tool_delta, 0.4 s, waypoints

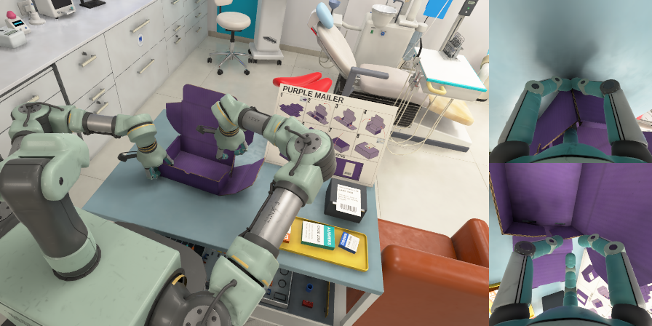R 10 679 762, 5 92 38, 61 -33 72, 28, tips 0 -22 147, 19 11 147, -19 11 147. L -235 789 749, 8 98 20, -69 -9 72, 3, tips 0 9 141, 5 -2 139, -13 -7 140. Base. Camera 809, 6 69 72, 100 -9 0

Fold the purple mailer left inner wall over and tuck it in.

R489493526500498501501t500499500i500500500m500500500 L503500505500501500498t500486491i484509487m519510488 B500500500
